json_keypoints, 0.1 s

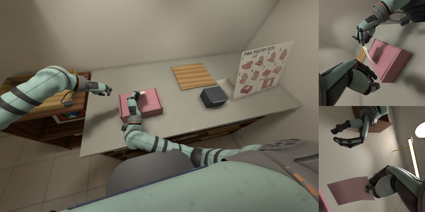R 443 1 976, 86 -40 -32, 41 16 90, 0, tips 13 35 104, 18 45 106, 3 45 105. L 501 157 961, 34 1 -94, -2 100 0, 8, tips 13 -29 104, 18 -50 106, 3 -50 106. Base. Head -14 53. Camera 107 -17 1396, 51 -15 -85, -25 -97 2
{"right": {"points": [339.8, 49.1, 1014.3, 438.8, -0.7, 967.4, 447.0, 2.5, 985.4], "thumb": [12.9, 35.4, 103.8], "index": [18.3, 44.5, 105.6], "middle": [3.2, 45.2, 105.5]}, "left": {"points": [461.2, 156.6, 1074.1, 501.1, 171.5, 961.1, 501.7, 143.1, 961.1], "thumb": [12.9, -29.1, 104.2], "index": [18.1, -50.2, 105.8], "middle": [3.3, -50.1, 105.5]}, "base": [0.0, 0.0, 0.000], "head": [-0.250, 0.929]}

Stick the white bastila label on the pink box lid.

{"right": {"points": [340.3, 48.2, 1013.9, 439.4, -1.6, 966.9, 447.5, 1.7, 984.9], "thumb": [12.0, 40.0, 102.3], "index": [17.9, 40.8, 104.3], "middle": [3.3, 43.7, 104.9]}, "left": {"points": [461.1, 156.4, 1074.1, 501.1, 171.8, 961.1, 501.7, 142.7, 961.1], "thumb": [13.0, -29.0, 104.5], "index": [18.1, -50.1, 105.8], "middle": [3.3, -50.2, 105.6]}}
